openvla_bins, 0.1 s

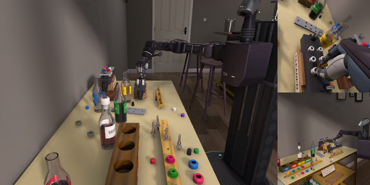R 26 -103 1198, 1 94 34, -66 26 -71, 2, tips 13 28 104, 13 48 105, 5 38 53, -9 36 47, -18 35 43. Base. Camera 1245, -1 -94 -35

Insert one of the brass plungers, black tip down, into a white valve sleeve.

128 130 129 128 128 128 0 128 128 128 128 128 128 128 128 128 128 128 128 128 128 128 128 128 128
